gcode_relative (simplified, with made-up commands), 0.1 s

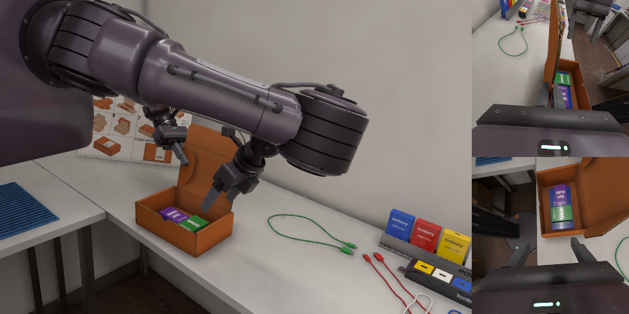R 402 -172 960, -9 48 -87, 100 1 -9, 83. L 517 57 956, -14 -82 -55, -98 3 20, 6. Base. Camera -207 -679 1387, 74 57 -37, 63 -77 8

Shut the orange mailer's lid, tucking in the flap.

T1 G91 G1 X11.9 Y-13.0 Z2.9 A2.5 B0.9 C-0.2 S79.5
T2 G91 G1 X0.0 Y0.0 Z0.0 A0.0 B0.0 C0.0 S0.0
